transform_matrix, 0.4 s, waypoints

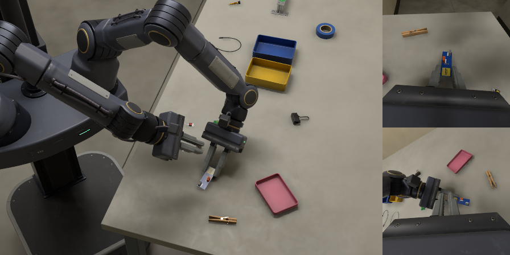R 501 253 147, 27 71 -65, 68 -62 -39, 9. L 501 296 15, 36 -67 -66, -88 -47 0, 24. Camera 1252 -209 1275, -55 33 -77, 53 85 -2
right matrix: 0.683 0.679 0.268 0.501 0.337 -0.619 0.709 0.253 0.648 -0.394 -0.652 0.147; gripper: 0.009
left matrix: 0.306 -0.883 0.355 0.501 -0.580 -0.469 -0.666 0.296 0.755 -0.003 -0.656 0.015; gripper: 0.024

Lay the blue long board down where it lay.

right matrix: 0.679 0.682 0.272 0.501 0.331 -0.615 0.716 0.253 0.655 -0.396 -0.643 0.147; gripper: 0.000
left matrix: 0.307 -0.883 0.355 0.501 -0.582 -0.469 -0.665 0.297 0.754 -0.003 -0.657 0.016; gripper: 0.037
